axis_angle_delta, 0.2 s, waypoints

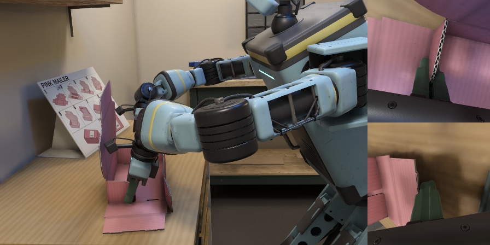R 560 -234 32, 18 63 -75, 15 -78 -61, 0. L 553 144 18, 36 -11 -93, 0 -99 11, 2. Base. Camera 435 1101 457, -3 -97 -25, -100 4 -4

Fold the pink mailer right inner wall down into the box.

right position: -0.3 1.6 1.1; rotation: 0.68 0.64 0.36 5.5; gripper: 0.0
left position: 0.0 -0.1 -0.7; rotation: -0.76 0.41 -0.50 1.0; gripper: 0.0
base: 0.0 0.0 0.0
